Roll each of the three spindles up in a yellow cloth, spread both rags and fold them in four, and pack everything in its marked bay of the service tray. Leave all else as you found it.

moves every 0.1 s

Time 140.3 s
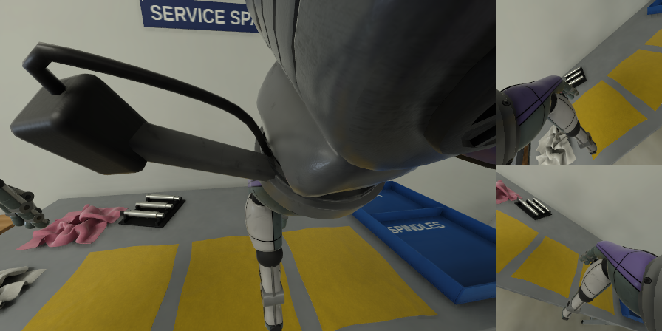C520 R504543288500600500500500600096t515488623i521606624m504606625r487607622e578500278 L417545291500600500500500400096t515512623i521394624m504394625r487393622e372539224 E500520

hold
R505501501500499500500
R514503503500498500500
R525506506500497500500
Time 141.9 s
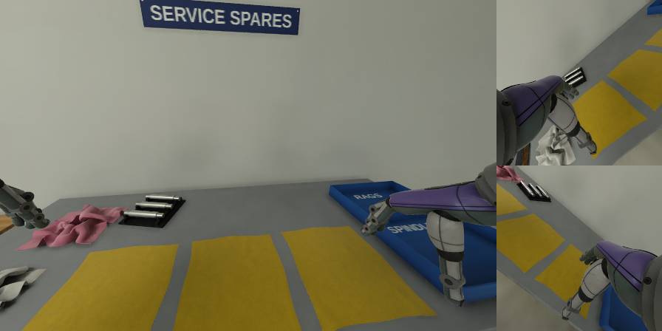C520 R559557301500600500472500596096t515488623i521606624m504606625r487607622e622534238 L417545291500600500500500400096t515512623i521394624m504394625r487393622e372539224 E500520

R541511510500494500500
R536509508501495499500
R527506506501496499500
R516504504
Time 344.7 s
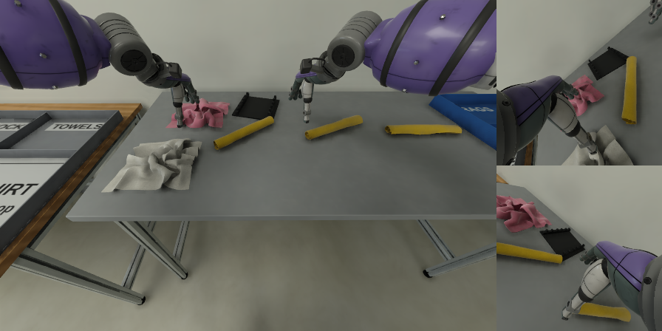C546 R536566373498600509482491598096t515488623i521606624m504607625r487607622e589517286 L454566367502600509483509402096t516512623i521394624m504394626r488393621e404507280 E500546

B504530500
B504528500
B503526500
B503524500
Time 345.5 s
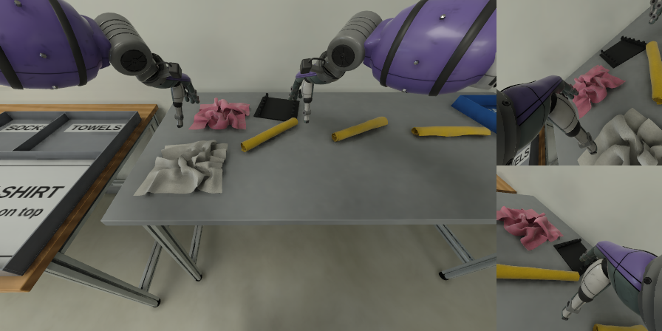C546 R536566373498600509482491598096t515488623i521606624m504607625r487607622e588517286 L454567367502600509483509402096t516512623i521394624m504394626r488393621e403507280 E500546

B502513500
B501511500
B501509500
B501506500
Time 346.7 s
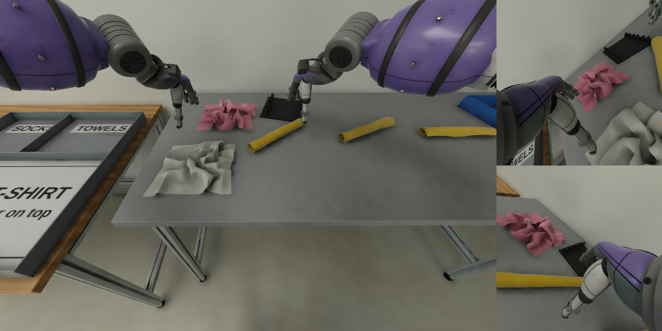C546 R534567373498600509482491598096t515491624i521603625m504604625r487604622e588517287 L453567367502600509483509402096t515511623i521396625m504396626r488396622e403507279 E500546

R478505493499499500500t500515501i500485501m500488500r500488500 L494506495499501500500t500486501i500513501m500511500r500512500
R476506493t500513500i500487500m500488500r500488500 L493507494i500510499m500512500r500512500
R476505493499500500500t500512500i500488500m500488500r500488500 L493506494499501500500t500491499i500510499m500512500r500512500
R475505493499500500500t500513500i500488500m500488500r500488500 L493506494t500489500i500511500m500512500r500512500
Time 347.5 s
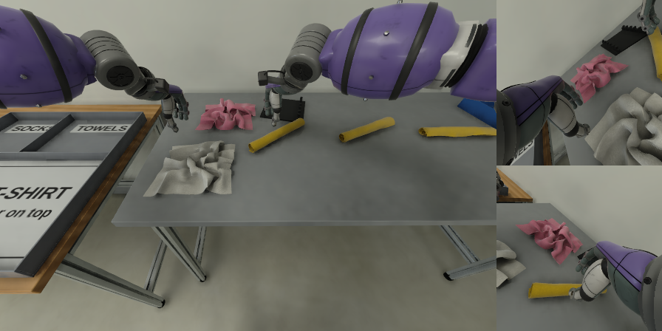C546 R514571367499600506481493598035t515521624i521572625m504573625r487573622e578516292 L447572362501600507481507402039t515481624i521428625m504427625r488427622e397512276 E500546

R475506493499500500500t500502500i500497500m500496500r500496500 L493507494499501500500t500498500i500504500m500505500r500504500
R476506492499500500500t500500499i500499500m499500500 L493506494t500497500
R476505493t500505499i500497499m500498499 L493506494499500500500m500501500
R476505493499499500500t500499500i500499500m499500500 L493507493499501500500t500493499i500504500m500501500
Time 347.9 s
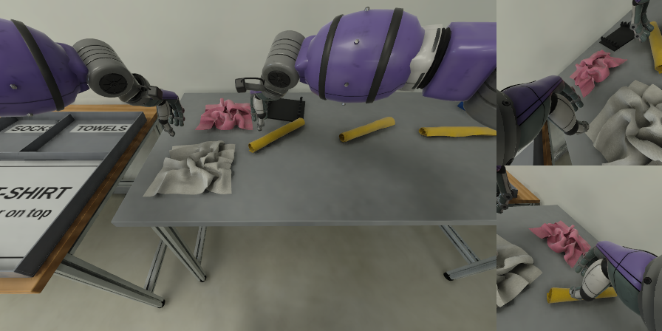C546 R505573364499600505481495598031t515523624i521570625m504570625r487569622e572517295 L445575360501600506480506402031t515477624i521431625m504432625r488431622e395513274 E500546

R476505493t500503500i500497500m500499500 L493507494499501500500t500499500i501500500
R476505493499500500500t500506499i500496500m500498500e482499505 L493506494t500499500i500499500
R477506493t499500500i501500500m501500500e481499505 L493506494499500500500
R479508494499500500500t500503500i500499500m500499500e482502505 L494509495
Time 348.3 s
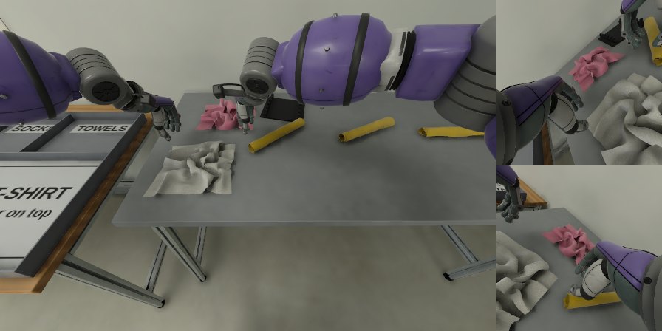C546 R495575361499600504480496598024t515528623i521566625m504568625r487569622e564517297 L442578357501600505480505402027t515474624i521432625m504432625r488431622e392515271 E500546

R480512495t500497501i500503500m500500501e484507505 L496512496499501501500
R483516497e485507505 L498514498499501501500
R486520497499499500500 L499517499i500501500
R488522498 L499518500499500500500
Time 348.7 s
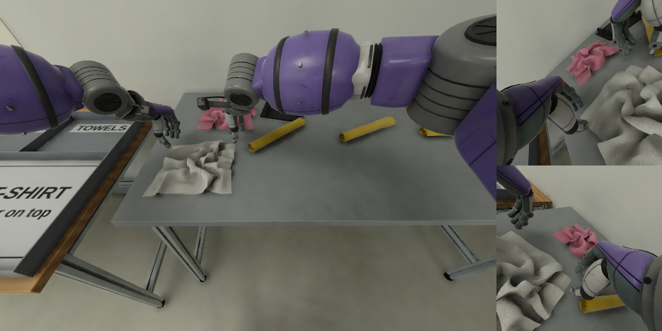C546 R487582359499600502480497598028t515525624i521568625m504568626r487569622e558520298 L440584355500600503479503402027t515474624i521431625m504432625r488431622e392517271 E500546

R488521498m500500499 L500517501
R490518499 L500515500499500500500
R493513499 L500510500
R497507499500500500500 L501505500
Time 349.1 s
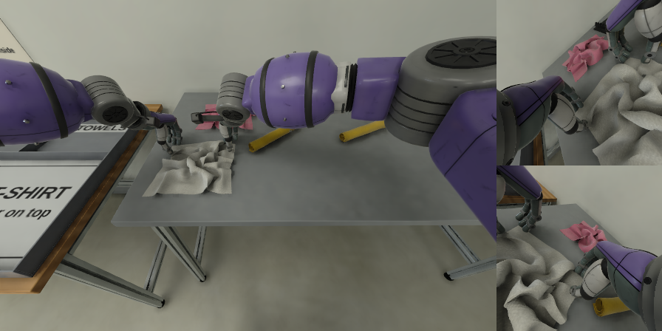C546 R482589358499600502479498598028t515525624i521568625m504568625r487569622e554524299 L440590355500600502479502402027t515474624i521432625m504432625r488431622e392519273 E500546

hold
L500501500
hold
Lt500501500
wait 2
R500499500
hold
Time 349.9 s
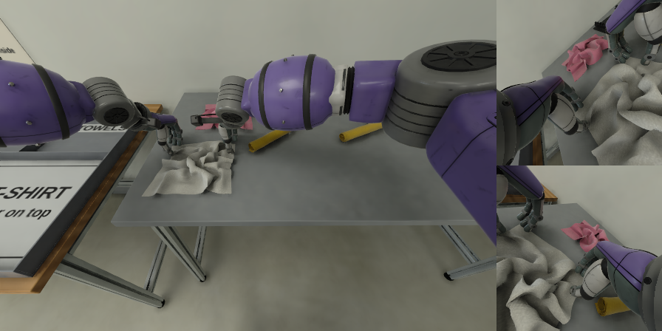C546 R482590358499600502479498598028t515525624i521568625m504568625r487569622e554525299 L440590355500600502479502402028t515475624i521432625m504432625r488431622e392519273 E500546

hold
hold
R500502500 L500501500
R500503500 L501503500
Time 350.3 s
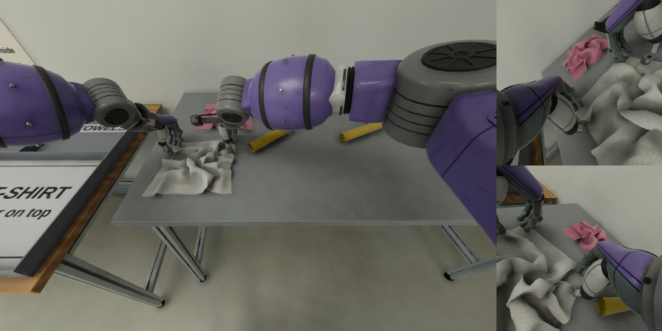C546 R482590358499600502479498598028t515525624i521568625m504568625r487569622e554525299 L440590355500600502479502402028t515475624i521432625m504432625r488431622e392520273 E500546

R499504499 L501504500e502498502
R499504499 L502503500
R500504500 L501503500
R500504500 L501504500
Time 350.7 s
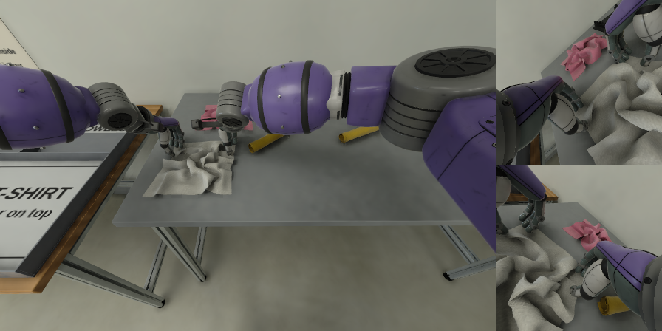C546 R482592358499600502479498598028t515525624i521568625m504568625r487569622e553526300 L441592356500600502479502402028t515475624i521432625m504432625r488431622e393520274 E500546

R500502500 L500503500
Lt501499500
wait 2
Rt500505500i500496500m500496500r500495500 L500503500t501496500i500505500m500505500r500505500
hold
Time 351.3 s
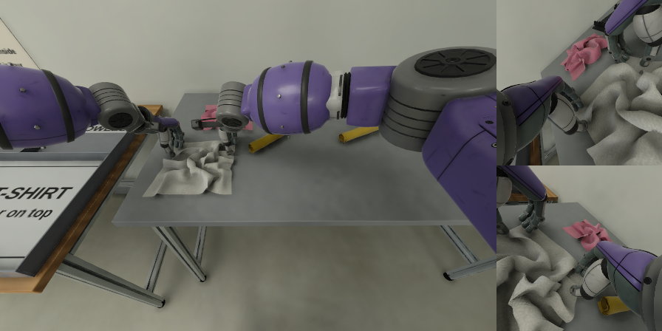C546 R482593358499600502479498598026t515526624i521568625m504567625r487568622e553526300 L441592356500600502479502402026t514475624i521433625m504433625r488432622e393520274 E500546

Ri500496500m500496500r500494500 Lt501496500i500505500m500505500r500505500
Rt500504500i500496500m500496500r500494500 Lt500496500i500505500m500505500r500505500
Rt500504500i500496500m500496500r500494500 Li500505500m500505500r500505500
Ri500496500m500496500r500494500 Lt500496500i500505500m500505500r500505500
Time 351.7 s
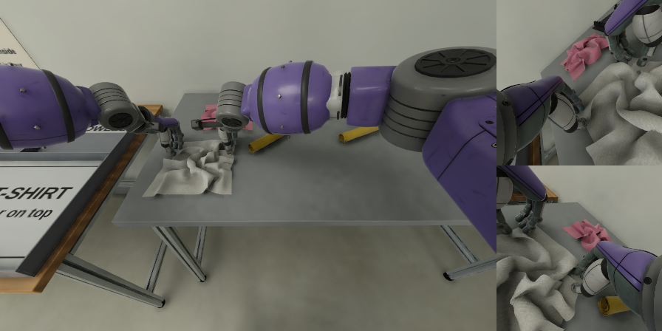C546 R482593358499600502479498598014t515532624i521562625m504561625r487559622e553526300 L441592356500600502479502402014t515470624i521441625m504441625r488440622e393520274 E500546

Rt500504500i500496500m500496500r500494500 Lt500496500i500505500m500505500r500505500
Rt500504500i500496500m500496500r500494500 Lt500496500i500505500m500505500r500505500
Rt500504500i500496500m500496500r500494500 Lt500496500i500505500m500505500r500505500
Rt500504500i500495500m500496500r500494500 Lt500496501i500506500m500505500r500505500
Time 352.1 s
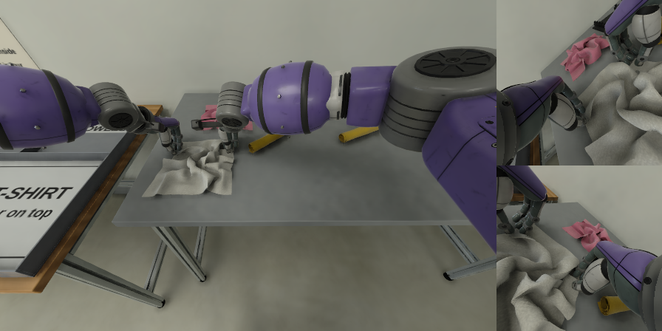C546 R482593358499600502479498598005t515536624i521557625m504556625r487552622e553526300 L441592356500600502479502402004t514466624i521446626m504447626r488446622e393520274 E500546

Rt500504500i500495500m500496500r500494500 Lt501496500i500506499m500505499r500505500
Rt500504500i500495500m500495500 Lt501495500i500506499m500505500r500505500
Rt500505500i500494500m500495500 Lt501494500i500504499m500504500r500505500
Rt500506500i500493499m500495500 Lt500494500
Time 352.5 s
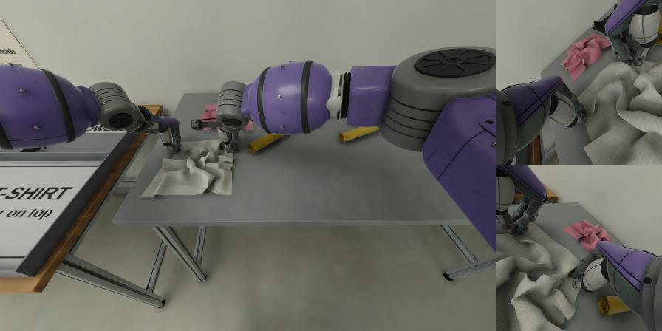C546 R482592358499600502479498598000t515538625i521554627m504552626r487547622e553526300 L441592356500600502479502402000t515462625i521452625m504452626r487452622e393520274 E500546

Rt500507499i500492498m500494499 Lt500493500
Ri499494498m500498499 Lt500492499
Rt501511497i499494498m500497499 Lt501492499i500501500
Rt502512496i499495498m500497499 Lt501492497i499504498m500503498
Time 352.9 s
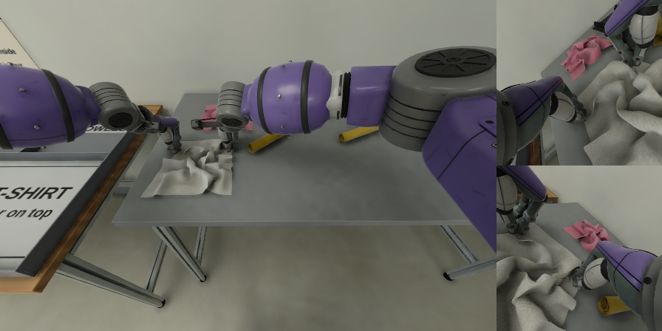C546 R482592358499600502479498598000t514541625i521548625m504549625r487547622e553526300 L441592356500600502479502402000t514459626i521450626m504452626r488453622e393520274 E500546

Rt502512496 Lt502488495i499507497m500504498
Lt502486496i499508497
Lt502486496
hold
